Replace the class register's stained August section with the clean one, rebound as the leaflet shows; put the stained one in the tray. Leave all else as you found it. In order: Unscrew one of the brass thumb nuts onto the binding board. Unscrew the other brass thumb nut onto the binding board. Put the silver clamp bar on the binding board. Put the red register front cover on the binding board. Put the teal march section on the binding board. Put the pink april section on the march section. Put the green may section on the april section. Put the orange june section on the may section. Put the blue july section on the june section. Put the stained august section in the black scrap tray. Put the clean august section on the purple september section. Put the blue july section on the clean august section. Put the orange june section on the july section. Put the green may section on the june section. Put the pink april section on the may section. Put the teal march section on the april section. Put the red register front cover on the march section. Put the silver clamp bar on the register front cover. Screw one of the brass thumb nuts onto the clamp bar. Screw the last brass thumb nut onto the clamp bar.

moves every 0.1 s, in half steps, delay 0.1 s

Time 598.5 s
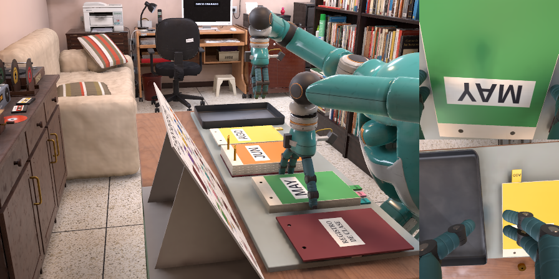C520 R542587604500600500517500402036t500473645i512526647m488526647e573549669 L553613482500600501517501402126t500589636i512413638m488414639e606550429

L500498500
L500490500
L500482500
L500472500
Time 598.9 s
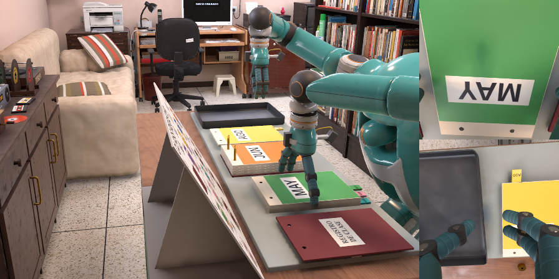C520 R542587604500600500517500402036t500473645i512526647m488526647e573549669 L553611482500600501517501402126t500592634i512410636m488410636e606550430

L497466506
L489466529
L479472557
L469484576e442486552
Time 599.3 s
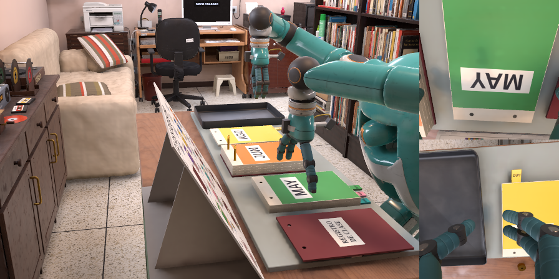C520 R542587604500600500517500402036t500473645i512526647m488526647e573549669 L552604487500600502517502401126t500592634i512410636m488410636e605548431

L466494587e439486561
L466500590
L467500589
L467500589
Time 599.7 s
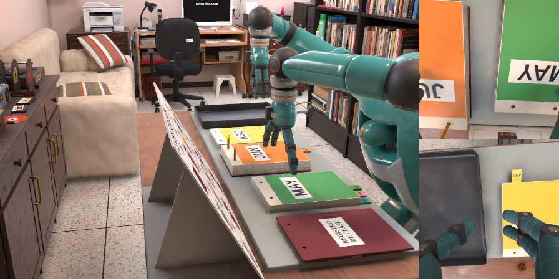C520 R542587604500600500517500402036t500473645i512526647m488526647e573548669 L544603506500600501517501402126t500592634i512410636m488410636e592545445

L466500587
L467502580
L474504569
L482508549
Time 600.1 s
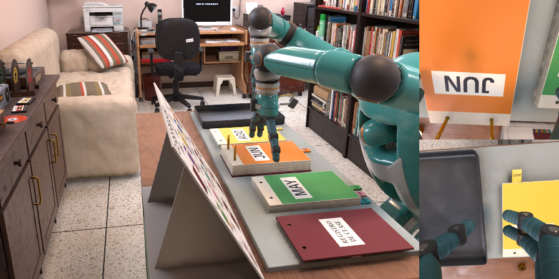C520 R542587604500600500517500402036t500473645i512526647m488526647e573548669 L538603524501600501517501402126t500592634i512410636m488410636e581546461

L489510529
L494508514
hold
hold
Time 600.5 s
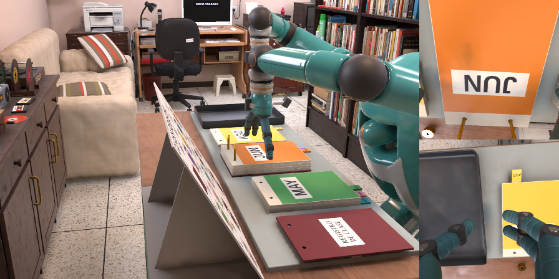C520 R542587604500600500517500402036t500473645i512526647m488526647e573548669 L535605530500600501517501402126t500592634i512410636m488410636e577547468

hold
L501510499
L504522499
L501524499
L500520500
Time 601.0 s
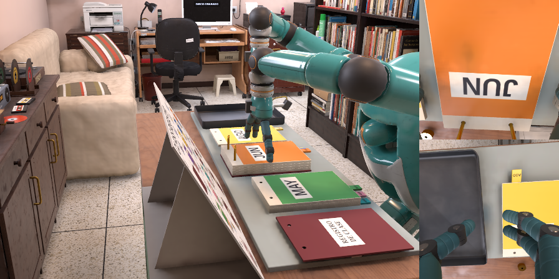C520 R542587604500600500517500402036t500473645i512526647m488526647e573548669 L536607530500600502517501402126t500592634i512410636m488410636e577548467

L500514500
hold
hold
hold
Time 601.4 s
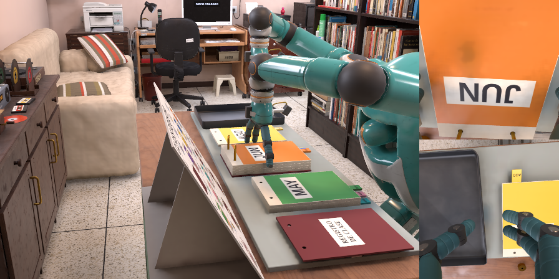C520 R542587604500600500517500401036t500473645i512526647m488526647e573548669 L536610530500600502517501402126t500592634i512410636m488410636e577549467

Lt500492506i500507506m500508506
Lt500488508i500511508m500511508
Lt500488508i500512508m500512508
Lt500489506i500512506m500512506
Lt500501500i500502501m500502501
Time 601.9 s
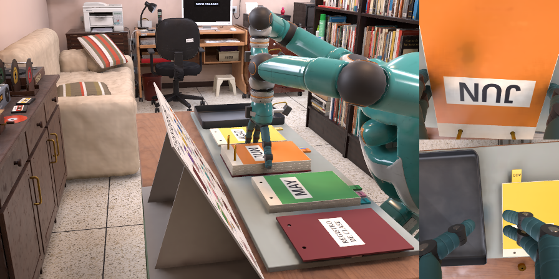C520 R542587604500600500517500401036t500473645i512526647m488526647e573548669 L536610530500600502517502402126t500582641i512419643m488419643e577549467

Lt500496502i500504502m500504502
Lt500491504i500508503m500508503
Lt500486505i500511504m500511504
hold
Lt500486506i500512505m500513505
L500500500
L500496500
L500486500
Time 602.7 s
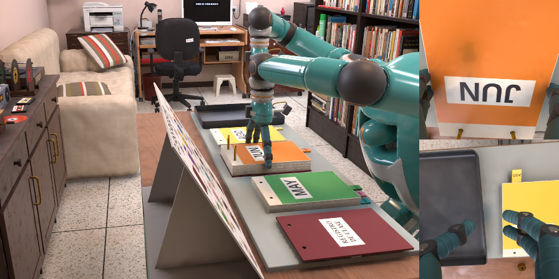C520 R542587604500600500517500402036t500473645i512526647m488526647e573548669 L536610530500600502517501402126t500582642i512420643m488420643e577549467

L500472500
L500458500
L499448501
L497448500
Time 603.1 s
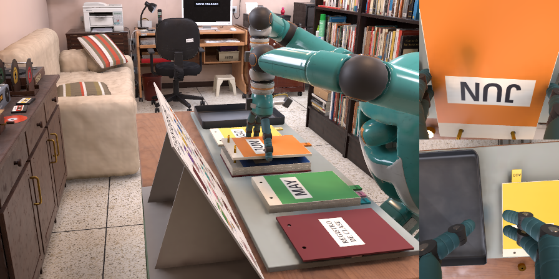C520 R542587604500600500517500402036t500473645i512526647m488526647e573548669 L536603530500600502517502402126t500582642i512421644m488421644e578547467

L500456500
L500470500
L500486500
hold
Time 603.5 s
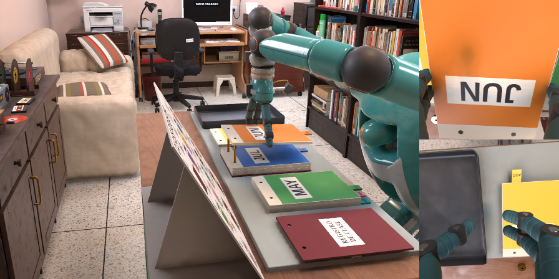C520 R542587604500600500517500402036t500473645i512526647m488526647e573548669 L536595530500600502517502402126t500582642i512421644m488421644e579543469

hold
L507498483
L515498465
L523498442500498500500
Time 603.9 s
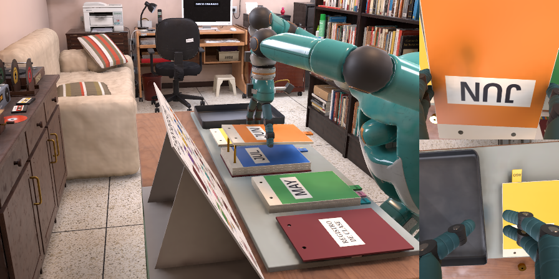C520 R542587604500600500517500402036t500473645i512526647m488526647e573548669 L537595527500600501517501401126t500582642i512421644m488421644e579542467

L529500425t500485506i500510504m500511505e539494430
L534506413e547498423
L536510406e554504419
L536518403
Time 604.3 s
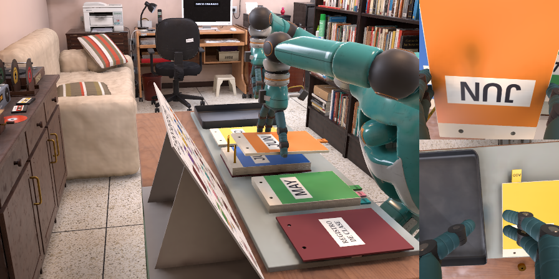C520 R542587604500600500517500402036t500473645i512526647m488526647e573548669 L543596510499600502518502402126t500582642i512421644m488421644e587542453

L536522406
L536530411
L533534417
L525540438
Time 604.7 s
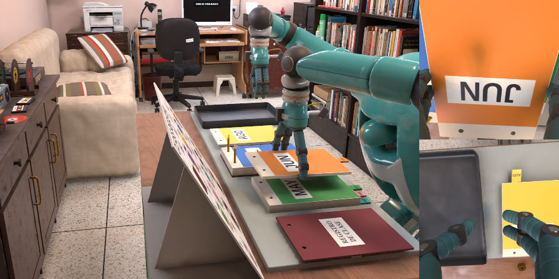C520 R542587604500600500517500402036t500473645i512526647m488526647e573548669 L550602490499600502518502402126t500582642i512421644m488421644e600545436

L515542463
L507536483
L502524496
L500512500
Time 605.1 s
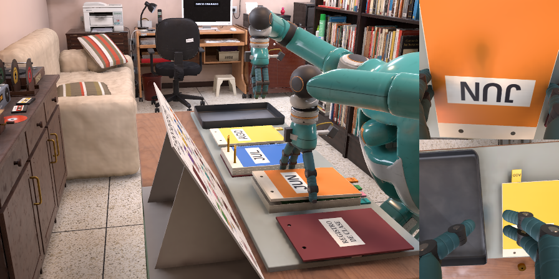C520 R542587604500600500517500401036t500473645i512526647m488526647e573548669 L553610483500600501518501402126t500582642i512421644m488421644e606549430

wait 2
Lt500488505i500507503m500508503
Lt500496502i500502501m500503501
Lt500501500i500499500m500499500
Lt500502499i500498499m500498499
L500498500t500503498i500497498m500497498
Lt500504497i500496497m500496497
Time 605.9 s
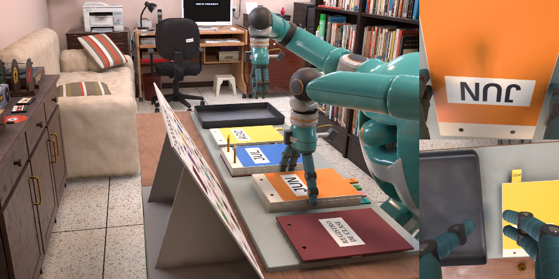C520 R542587604500600500517500402036t500473645i512526647m488526647e573548669 L553611483500600501518501402126t500584641i512418643m488418643e606550429

Lt500509493i500491493m500490492
Lt500506495m500492494
hold
L500496500i500498498
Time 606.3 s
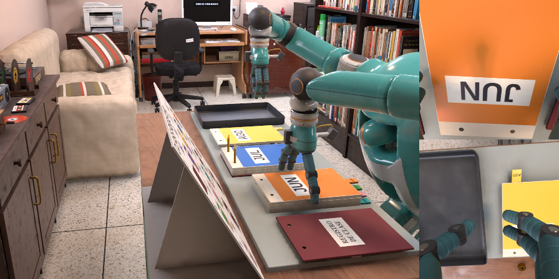C520 R542587604500600500517500402036t500473645i512526647m488526647e573548669 L553611483500600501518501402126t500591635i512412638m488411637e606550429

L500482500
L495472510
L487472533
L477478558e455484540
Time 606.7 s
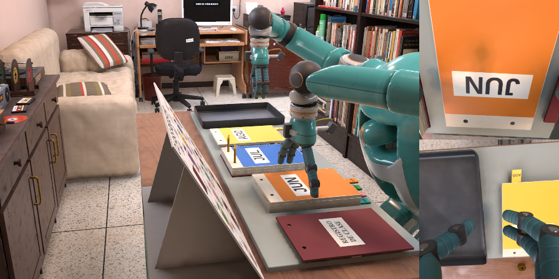C520 R542587604500600500517500402036t500473645i512526647m488526647e573548669 L552606484499600501518501402126t500592634i512410636m488409636e606549430

L469488579e445482552
L466498587e437490562
L466500590
L464502592
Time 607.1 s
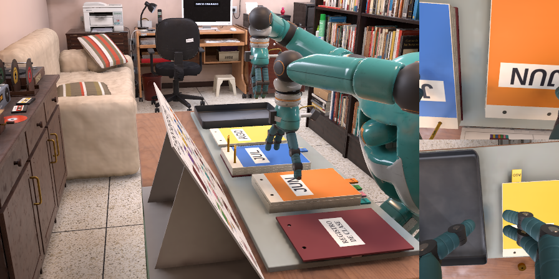C520 R542587604500600500517500401036t500473645i512526647m488526647e573548669 L546604502500600501518501402126t500592634i512410636m488409636e594546441

L464502592
L466502587
L470502578
L477506564
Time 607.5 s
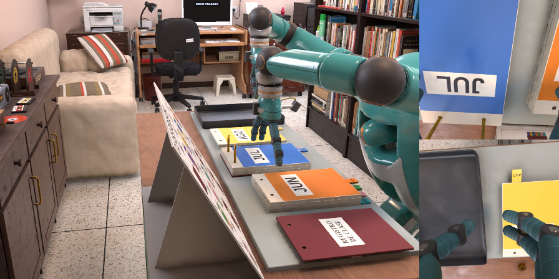C520 R542587604500600500517500401036t500473645i512526647m488526647e573548669 L539605521501600501518501402126t500592634i512410636m488409636e582546458

L484510544
L489510526
L495506510
L499502501
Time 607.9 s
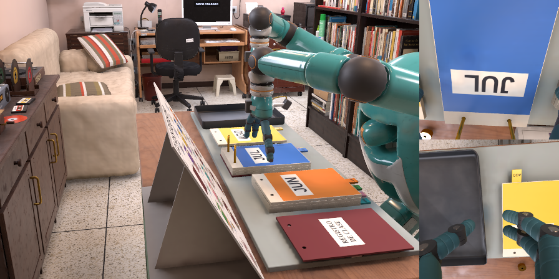C520 R542587604500600500517500402036t500473645i512526647m488526647e573548669 L536606530500600501518501402126t500592634i512410636m488409636e577547468

hold
hold
L501510499500502500500
L501522499
L501526499
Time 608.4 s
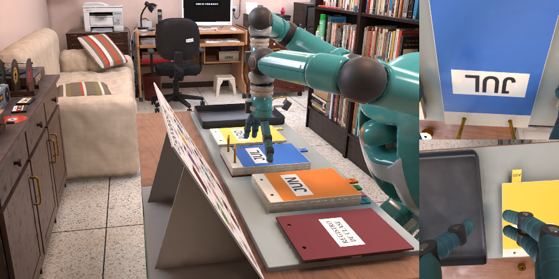C520 R542587604500600500517500402036t500473645i512526647m488526647e573548669 L536607530500600501518501402126t500592634i512410636m488409636e577548468

L500522500
L500514500
hold
hold
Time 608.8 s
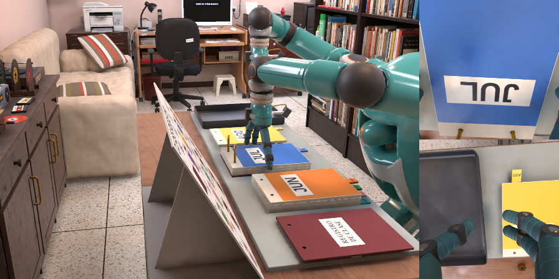C520 R542587604500600500517500402036t500473645i512526647m488526647e573548669 L536612530500600501517501402126t500592634i512410636m488409636e577550467

hold
Lt500492506i500507506m500510507
Lt500488508i500511508m500513509
Lt500488508i500512508m500514508
Lt500489506i500513507m500507504
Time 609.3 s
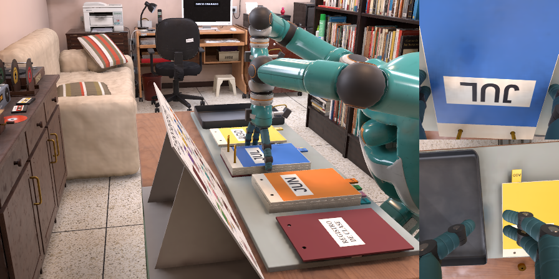C520 R542587604500600500517500401036t500473645i512526647m488526647e573548669 L536612530500600501517501402126t500583640i512417641m488418642e577550467

Lt500501499i500501500m500502501
Lt500496501i500503501m500506502
Lt500491504i500507503m500511504
Lt500486506i500511504m500513505
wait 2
L500500500
L500496500i500509504
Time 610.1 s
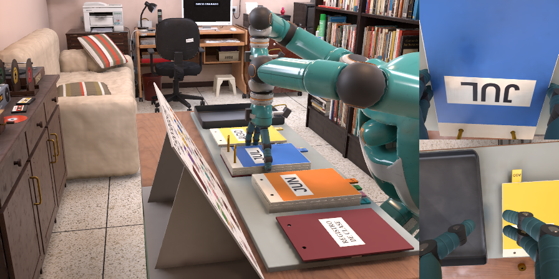C520 R542587604500600500517500402036t500473645i512526647m488526647e573548669 L536612530500600501517501402126t500582641i512421643m488420643e577550467

L500488500
L500476500
L500466500
L500458500
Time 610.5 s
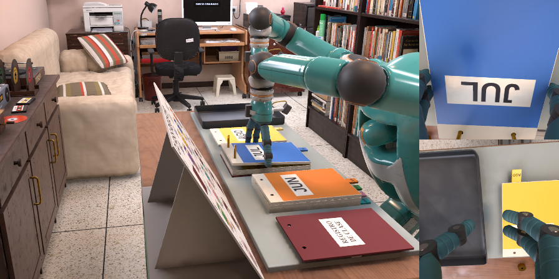C520 R542587604500600500517500402036t500473645i512526647m488526647e573548669 L536608530500600501517501402126t500582641i512421643m488421643e577549467

L499456501
L499456501
L500460500
L499464499
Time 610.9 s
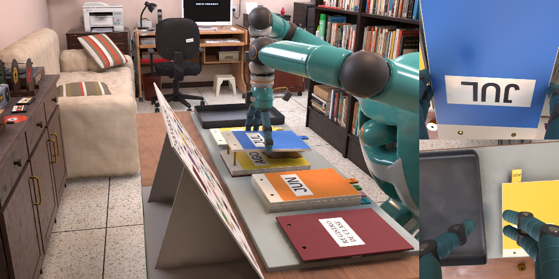C520 R542587604500600500517500402036t500473645i512526647m488526647e573548669 L536600530500600501517501401126t500582641i512421643m488421643e578545468

L500476500
hold
L500498500
hold
hold
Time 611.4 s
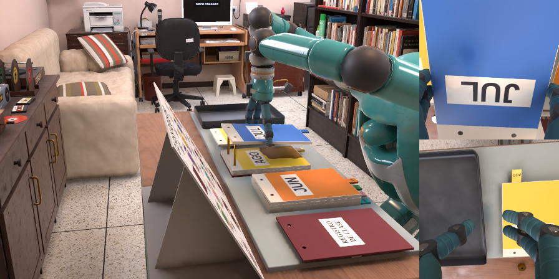C520 R542587604500600500517500402036t500473645i512526647m488526647e573548669 L535595530500600501517501401126t500582641i512421644m488421643e579543469

L507498483
L515498465t500486506i500507503
L521498443
L529500425
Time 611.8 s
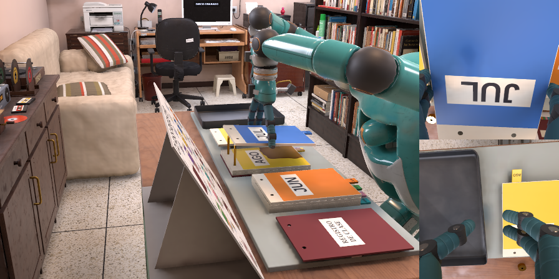C520 R542587604500600500517500402036t500473645i512526647m488526647e573548669 L537595525500600501517501401126t500582642i512420643m488421643e580542465

L533502411
L536506406e555498421
L538514404
L536520406
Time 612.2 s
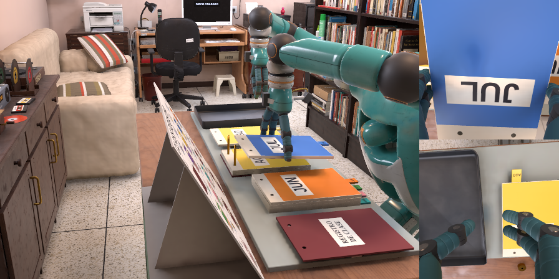C520 R542587604500600500517500402036t500473645i512526647m488526647e573548669 L545596505499600501517502401126t500582642i512420643m488420643e590543448

L536524408
L534528415499498499500
L525536438
L515540463
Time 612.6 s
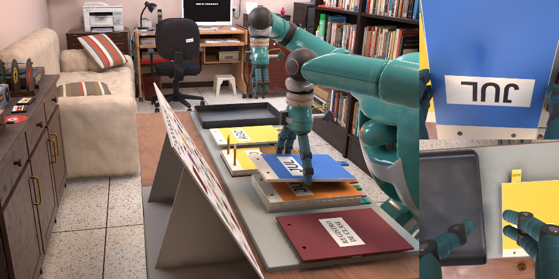C520 R542587604500600500517500402036t500473645i512526647m488526647e573549669 L552602486499600501518501402126t500582642i512420643m488420643e603546433

L507534483
L502524496
L500512500
hold
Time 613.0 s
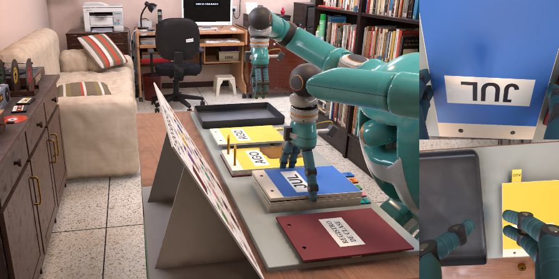C520 R542587604500600500517500401036t500473645i512526647m488526647e573549669 L553609482500600501518501402126t500581642i512420643m488420643e606549430

Lt500487505m500513505
hold
L500500500t500490504i500506502m500510504
Lt500497502i500502501m500503502
Lt500501500i500499500m500499500
L500498500t500502499i500498499m500498499
Lt500503498i500497498m500497498
Lt500504497i500496497m500496497
Lt500508494i500492494m500492494
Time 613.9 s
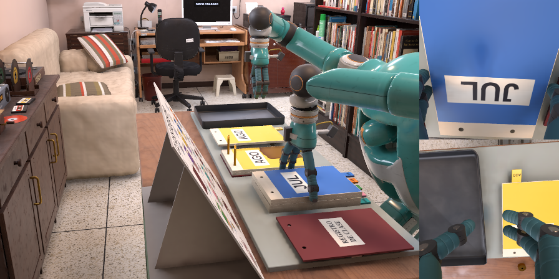C520 R542587604500600500517500402036t500473645i512526647m488526647e573548669 L553609482500600501518501402126t500585640i512417642m488417642e606549430

hold
Lm500495496
hold
Rt500499501i500501500m500501500
